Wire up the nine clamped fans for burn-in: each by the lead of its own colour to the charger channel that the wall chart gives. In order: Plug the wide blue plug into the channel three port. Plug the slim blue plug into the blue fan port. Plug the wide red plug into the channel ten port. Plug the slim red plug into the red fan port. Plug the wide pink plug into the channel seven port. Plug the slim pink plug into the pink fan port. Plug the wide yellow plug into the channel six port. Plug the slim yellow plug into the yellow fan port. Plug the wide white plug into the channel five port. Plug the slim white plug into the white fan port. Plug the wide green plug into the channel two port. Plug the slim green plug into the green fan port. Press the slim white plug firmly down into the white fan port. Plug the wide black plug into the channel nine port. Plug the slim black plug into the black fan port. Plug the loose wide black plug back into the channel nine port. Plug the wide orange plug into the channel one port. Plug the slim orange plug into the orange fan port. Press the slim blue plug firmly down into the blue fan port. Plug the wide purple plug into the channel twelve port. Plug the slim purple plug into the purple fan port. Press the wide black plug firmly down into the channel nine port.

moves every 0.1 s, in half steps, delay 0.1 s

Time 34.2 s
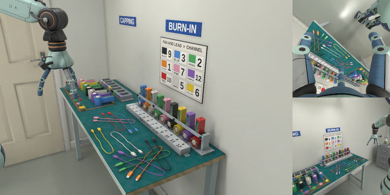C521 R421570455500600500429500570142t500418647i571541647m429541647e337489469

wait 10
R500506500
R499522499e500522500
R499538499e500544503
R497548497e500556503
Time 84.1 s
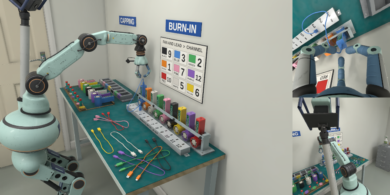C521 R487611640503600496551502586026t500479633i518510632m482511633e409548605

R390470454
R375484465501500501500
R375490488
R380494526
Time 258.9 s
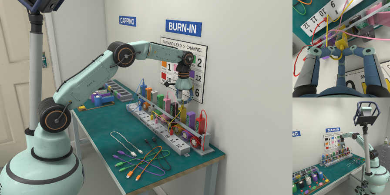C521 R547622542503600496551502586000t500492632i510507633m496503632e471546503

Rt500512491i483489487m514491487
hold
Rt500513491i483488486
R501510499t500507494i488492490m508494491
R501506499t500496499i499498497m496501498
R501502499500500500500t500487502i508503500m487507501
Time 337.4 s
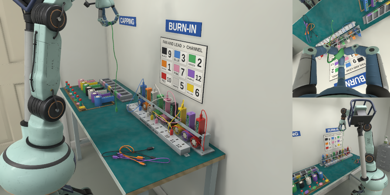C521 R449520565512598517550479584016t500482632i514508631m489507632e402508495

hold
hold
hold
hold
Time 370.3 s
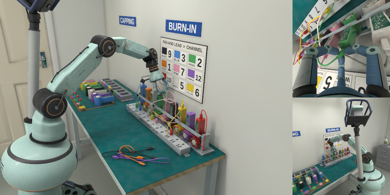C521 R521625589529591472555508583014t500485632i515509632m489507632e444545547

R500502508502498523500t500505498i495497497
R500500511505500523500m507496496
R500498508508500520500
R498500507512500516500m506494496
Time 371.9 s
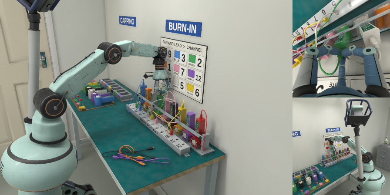C521 R520625592506598483547513587008t500486632i509504628m491508632e451553547

R497510503500514500500
R499510501500506503500
R500510503500494503500
hold
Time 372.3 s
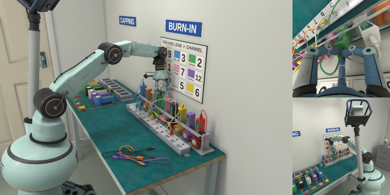C521 R520625592505598482553512584008t500486632i508504628m491508632e451554547

hold
R498510504500496500500t500512493i493496496m514489488
R498512504500492500500t500515490i489494492m518487483
R498514504i489494491m519486482
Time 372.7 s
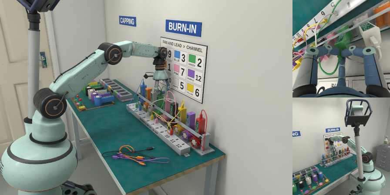C521 R520625592505598483550513586007t500486632i508504628m491508633e451554547

R498516504t500516489
R498516504500506500500
R498516504500512500500
hold
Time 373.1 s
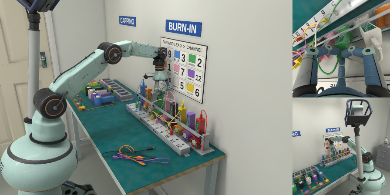C521 R520626591505598483549512586007t500486632i507504627m490507633e451553547

R498516507499498501500
R498514507
R498512507i491494493
Rt500511493i495497497m515490488
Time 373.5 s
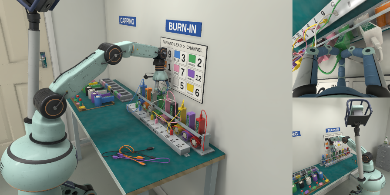C521 R520626591505598482551513585007t500486632i506504626m490507633e451554547

Rt500503498i502501503m504496496
Rt500497500i508504506m495501500
Rt500496500i510505506m494502500
Rt500496501i509505505m493502501
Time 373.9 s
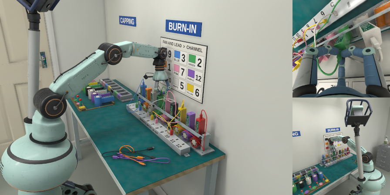C521 R520627592505598482551513585009t500485632i509505629m490508632e451554547

Ri507504503m495502501
Ri506504503m499501500
R500502500500500500500t500501500i506504504m501500500
R500496497
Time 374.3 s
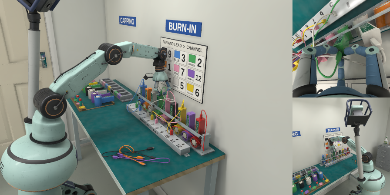C521 R520627592505598482551513585021t500481633i515508631m483509633e451554547

R503488494501500501500
R505478493507500502500i504503503
R505470493515500502500t500505500i496498500m504497500
R505468493518502502500i493496498
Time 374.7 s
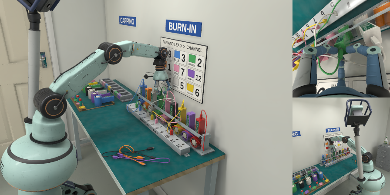C521 R520625591504599485550511586023t500482633i519511635m484509633e451553546

R503474494515502502500t500505500i493496498m504497500
Rt500504500i494496498m505497500
Rt500504500i494497499m505497500
Rt500504500m505497500
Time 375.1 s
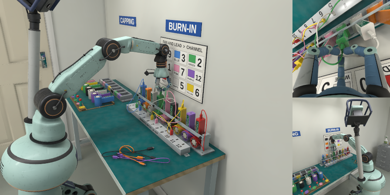C521 R521620591503600495551503586010t500488633i512507633m489506633e450547542

Rt500505500i495498500m505497500
R499500501t500506499i500500499m506497499
R497502506t500502499i498499499m503498498
R497506508t500505496i493496495m508495494
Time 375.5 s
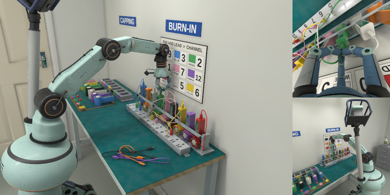C521 R520620591503600495551503586003t500491634i509506634m492505635e450547542

R495510507t500505496
R497512503
R500514500
R501516499t500506497i493495496m508495495
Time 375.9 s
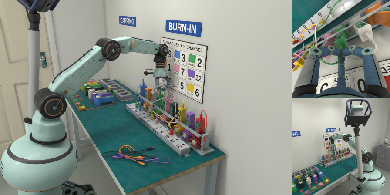C521 R520620592503600495551503586002t500492633i508505632m493505634e450548542

R501518499t500506496m509495494
Rt500507496i492495495m509494494
R501516499
Rt500508496i490494494m510493493
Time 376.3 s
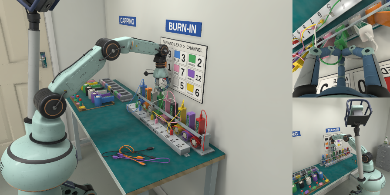C521 R520621592503600495551502586002t500492632i508505632m493505633e450548542

Rt500508495m511493492
Rt500509495i489493493m512493492
Ri488493492m512492491
R503516497
R504518496t500510494i487492491m514492490
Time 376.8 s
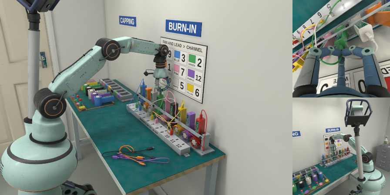C521 R520621592503600495551502586002t500492632i508505632m493505633e450548542

Rt500511493i487492490m514491489
Ri486491490m515491489
Rt500512492i485491489m515491488
Ri485490488m516490487
hold
R501510499t500506494i491494492m509494491
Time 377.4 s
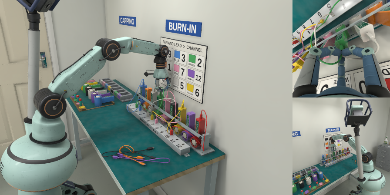C521 R520621591503600495551502586001t500492632i508505632m493505633e450548542

R501506499t500494499i503501498m497501497
R501502499t500486501i511506501m488506500
R501498499500500500500t500485502i512507502m487508501
R501496499t500489502i510506502m489507502
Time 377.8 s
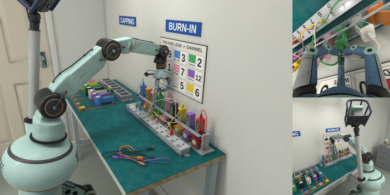C521 R520622591503600495551503586010t500486632i511506631m489506631e450548542

R500494500t500497500i504503501m495503501
R500494500i501501500m499501500
R500494500
R500492500
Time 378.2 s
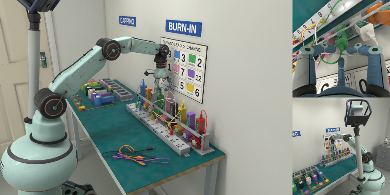C521 R520621591503600495551503586031t500476633i520512633m480512633e450547542

R500486500
R500478500
R501476501
R500484500
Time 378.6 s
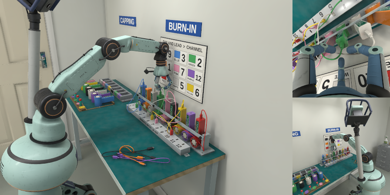C521 R520617591503600495551503586031t500477633i520512633m480512632e450547542

R500496500
hold
hold
hold
R497488508t500505500i496497500m504497500
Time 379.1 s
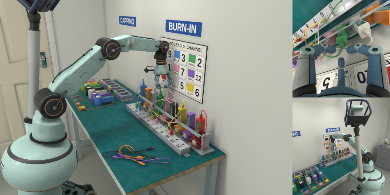C521 R520616591503600495551503586031t500477633i520512633m480512632e450547542

R491474519501500501500
R480470535503500503500t500504500m504498500
R472474550504500502500t500503498i495497497m505497497
R468488557506500503500t500499500i499500500m501500500
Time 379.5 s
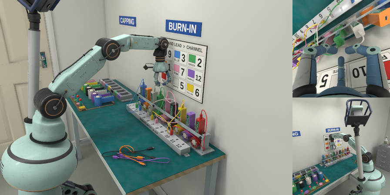C521 R518611595502600496551502586022t500481633i517509633m483509632e449548543

R469502553506500503500t500503498i494497497m505497497
R476506541t500499501i501501501m499501501
R482506530t500500501
R491504517501500501500
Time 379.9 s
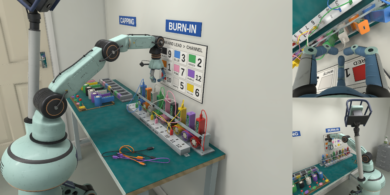C521 R512610606501600499551500586015t500483631i513507631m487508631e447550548

R497502506
hold
hold
R500518500m500500501
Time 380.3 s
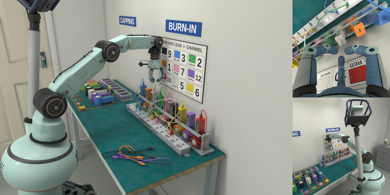C521 R510611609500600500551500586020t500482633i515509632m485509632e447551549

R501534499
R501538499
R500532500503500500500
R500524500
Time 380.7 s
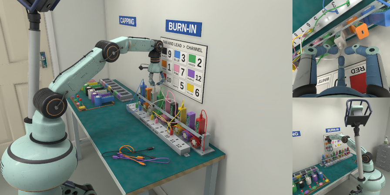C521 R511616608500600500551500586020t500482633i515509632m485509633e447551549

R500514500500500500500
R500506500
hold
Rt500505500i496498501m504497500
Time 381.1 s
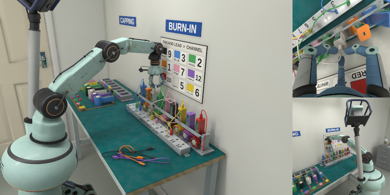C521 R511620609500600500551500586020t500482633i515509632m485509633e448551549

hold
Rt500505500i496497500m505497500
Rt500505500i495497500m505497500
Rt500505500i495497500m505497500
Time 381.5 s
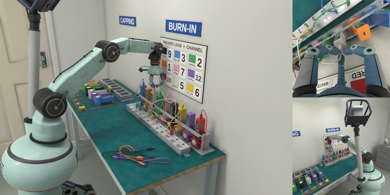C521 R511620608500600500551500586009t500488633i511506633m489506633e448551549

Rt500505500i495497500m505497500
Rt500505499i495497499m505497499
Rt500506499i495497499m505497499
Rt500501499i494497499m501499499
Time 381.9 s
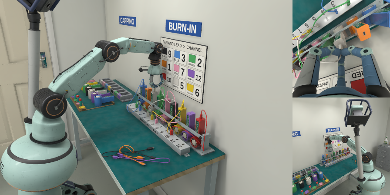C521 R511620608500600501551500586001t500492634i507504634m492505634e448551549

Rt500506496i494496495m507495495
Rt500510492i488493489m514492489
Rt500515489i483490483m519489483
Rt500515489
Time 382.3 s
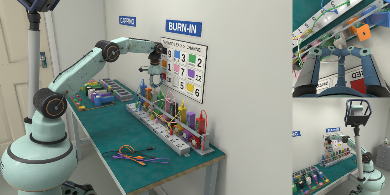C521 R511620608500600501551500586000t500492634i506504634m493505634e448551549

hold
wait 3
R499506499
R497510497
R496514498
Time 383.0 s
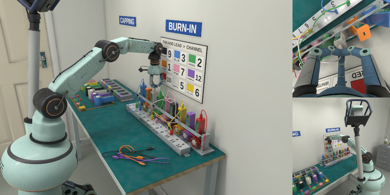C521 R510620608500600501551499586000t500492634i506504634m493505634e447551549

R496516498
R499520499
R500520500
hold
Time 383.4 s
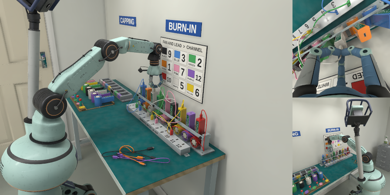C521 R510620608500600501551499586000t500492633i506504634m493505634e447550548

hold
R500520500
R500522500
hold
hold
R500522500
R500524500
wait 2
R500526500
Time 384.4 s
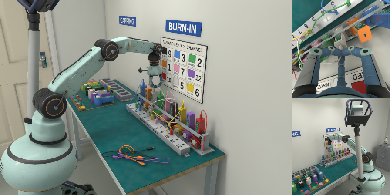C521 R510621608501600501551499586000t500493633i506504633m493505633e447550548

R500528500
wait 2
R500524500t500511492i485491487m516490487
R500520500t500501497i495497494m506496494
R500516500t500490501i507504499m494503499
R500512500t500486502i512507500m489506500
R500506500t500485503i513508502m488507502
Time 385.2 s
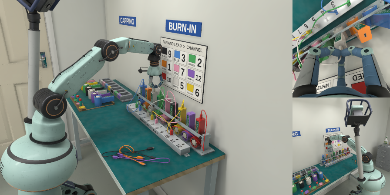C521 R510621608500600501551499586001t500491630i507504630m492505631e447550548

R499494499i508504502
R496474501t500498500i503501501m497501501
R488454505
R466438499500506500500t500502500i499500500
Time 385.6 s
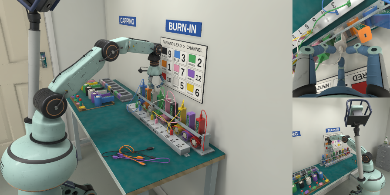C521 R509620608500600500551500586028t500477633i519511633m481511632e447550548

R440430485501512499500m501500500
R411446465501520499500
R393468446501528499500
R396488425501536499500
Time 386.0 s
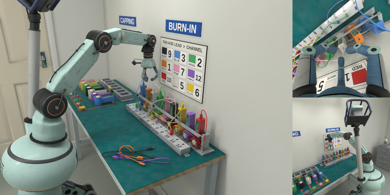C521 R497607605501600502558498581026t500479633i518511633m482511633e437535542

R415502407501540499500
R454520390500542500500
R492532379500546500500
R518538375501550499500
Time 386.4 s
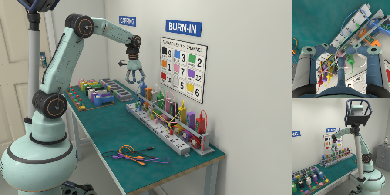C521 R480607586504600503579496561026t500479633i518511633m482511633e421518524

R531538377504550499500
R536540377504552499500
R536540380503552497500
R538542378503552497500
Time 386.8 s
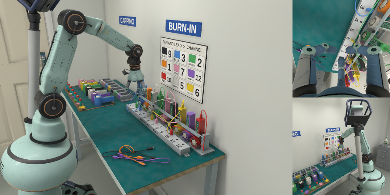C521 R485616559506600504596493528026t500479633i518511633m482511633e417513514

R536540380503552497500
R538540378503550497500
R538540378506548497500
R536544380506546497500
